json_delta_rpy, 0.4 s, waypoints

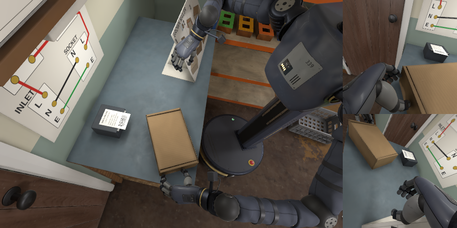R 454 -215 156, -3 -4 -100, 91 42 -5, 40, tips 15 20 124, 21 74 125, 4 75 125, -12 75 121, -27 77 109. L 603 230 60, 8 -70 -71, -99 -11 0, 61, tips 15 -9 125, 21 -85 125, 4 -85 125, -12 -86 122, -27 -87 109. Base. Camera 669 313 751, -15 -44 -89, -97 22 5

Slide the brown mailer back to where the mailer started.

{"right": {"position": {"x": -0.1, "y": 0.0, "z": 0.0}, "grip": 0.42, "thumb": {"thumb_x": 0.1, "thumb_y": -0.3, "thumb_z": 0.0}, "index": {"index_x": 0.0, "index_y": 0.2, "index_z": 0.0}, "middle": {"middle_x": -0.5, "middle_y": 0.0, "middle_z": 0.1}, "little": {"little_x": 0.1, "little_y": 0.2, "little_z": 0.0}}, "left": {"position": {"x": 8.4, "y": -44.6, "z": -0.3}, "rotation": {"roll": 0.0, "pitch": 0.1, "yaw": -4.9}, "grip": 0.63, "thumb": {"thumb_x": 0.5, "thumb_y": -0.1, "thumb_z": 0.1}, "index": {"index_x": 0.0, "index_y": -0.2, "index_z": 0.0}, "middle": {"middle_x": 0.0, "middle_y": -0.2, "middle_z": 0.0}, "ring": {"ring_x": 0.0, "ring_y": -0.2, "ring_z": 0.1}}, "base": {"forward": 0.2, "left": 0.0, "turn_left": 0.0}}
